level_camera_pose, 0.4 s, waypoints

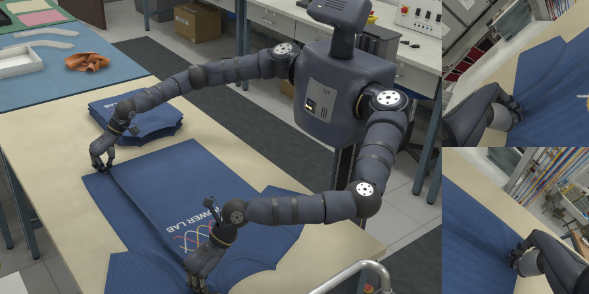R -396 966 1372, 0 100 0, -83 0 -56, 0, tips 15 38 125, 22 50 126, 7 50 125, -12 47 121, -27 49 109. L -56 967 868, 0 100 0, 83 0 56, 0, tips 16 -36 125, 22 -51 126, 2 -47 124, -12 -47 122, -27 -49 109. Base. Camera 1783, 0 54 84, 100 0 0
R401742593500600500417500444000t500500500i500500500m500500500r500500500l500500500 L486742467500600500583500556000t500500500i500500500m500500500r500500500l500500500 B500500500

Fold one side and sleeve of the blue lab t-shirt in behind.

R401737593500600500417500444000t506544475i496476487m497487493r500501501 L486737467500600500583500556000t505457476i497525487m503510494
